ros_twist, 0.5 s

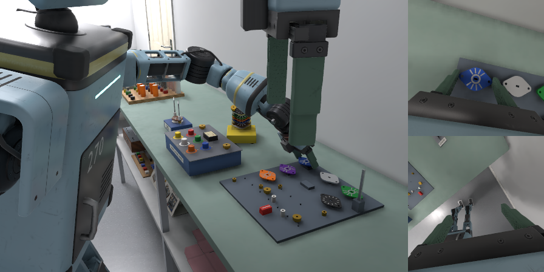R 398 -312 441, 0 0 -100, 0 -100 0, 110. L 622 386 37, 46 20 -87, 41 -91 0, 74. Base. Camera 325 -639 547, -3 93 -37, 100 2 -4

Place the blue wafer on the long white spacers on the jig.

right_twist: {linear: {x: 0.000, y: 0.000, z: 0.000}, angular: {x: 0.00, y: 0.00, z: 0.00}}
right_gripper: {position: 0.110}
left_twist: {linear: {x: 0.000, y: -0.001, z: 0.057}, angular: {x: 0.00, y: 0.00, z: 0.00}}
left_gripper: {position: 0.070}
cmd_vel: {linear: {x: 0.000, y: 0.000}, angular: {z: 0.000}}
